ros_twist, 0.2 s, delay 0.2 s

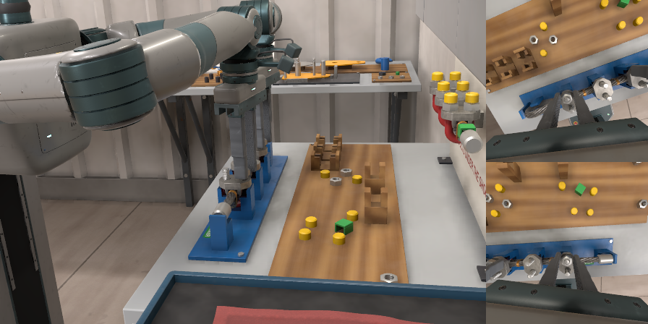R 546 -68 98, 0 0 -100, -15 -99 0, 32. L 534 121 97, 0 0 -100, -15 -99 0, 32. Camera 818 -1006 447, -27 91 -33, 96 26 -6

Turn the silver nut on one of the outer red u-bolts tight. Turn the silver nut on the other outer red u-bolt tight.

right_twist: {linear: {x: -0.008, y: 0.010, z: -0.001}, angular: {x: 0.01, y: 0.00, z: 2.12}}
right_gripper: {position: 0.032}
left_twist: {linear: {x: -0.005, y: 0.009, z: -0.002}, angular: {x: 0.03, y: 0.01, z: 2.12}}
left_gripper: {position: 0.032}
